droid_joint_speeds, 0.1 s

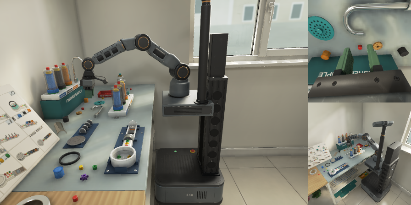R joints -19 45 69 -1 59 10, 620 187 94, 12 2 -99, -17 99 0, 34. Torso joints 444. Base. Camera 166 1244 427, 5 -94 -35, -100 -4 -4

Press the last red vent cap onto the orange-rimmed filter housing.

[0.06, 0.55, -0.70, 0.01, 0.03, 0.05, 0.64, 0.000, 0.000, 0.000, 0.00]
